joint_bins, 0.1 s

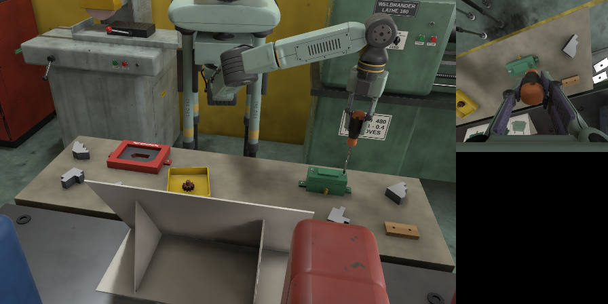R joints -2 122 -80 67 -62 110 -73, 628 362 1127, 0 0 -100, 49 87 0, 31. Torso joints 617. Base. Camera 1521 4 1594, -84 2 -54, 0 100 3

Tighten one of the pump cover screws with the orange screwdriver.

128 128 129 129 128 128 173 46 128 128 128 128
